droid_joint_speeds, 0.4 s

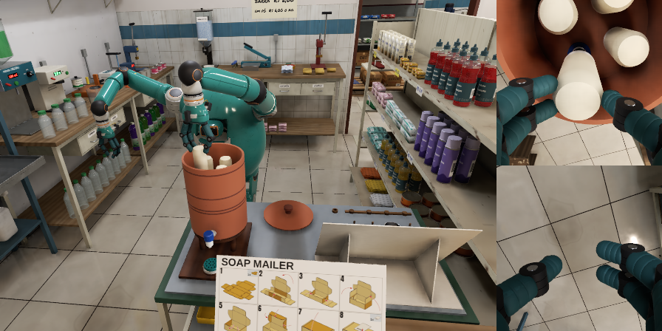R joints 77 116 -79 119 104 -73 -69, 307 -474 980, 0 0 -100, 2 100 0, 28, tips 0 -23 145, 12 22 146, -12 22 147. L joints 121 43 -79 39 -75 112 107, 576 203 1227, 0 0 -100, 15 99 0, 35, tips 0 26 145, 12 -25 146, -12 -25 147. Torso joints 479. Base. Camera 1400 719 1666, -81 -34 -47, -37 93 -4

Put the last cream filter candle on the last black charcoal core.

[0.00, 0.00, 0.00, 0.00, 0.00, 0.00, 0.00, 0.78, 0.000, 0.000, 0.000, 0.000, 0.000, 0.000, 0.000, 0.000, 0.000, -0.02, 0.03, 0.01, 0.06, 0.00, -0.02, 0.02, 0.84, 0.000, 0.000, 0.000, 0.000, 0.000, 0.000, 0.000, 0.000, 0.000, 0.000, 0.000, 0.000, 0.000]
